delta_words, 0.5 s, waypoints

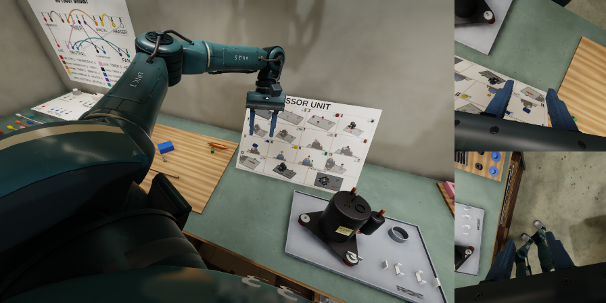R 470 276 -105, -1 100 -1, 12 -1 -99, 48. L 109 349 491, -5 94 -34, -99 0 17, 52. Base. Head 48 41. Camera 554, 0 66 75, 100 0 0

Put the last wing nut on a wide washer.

L left 88 down 15 away 15 ccw 34 B500500500
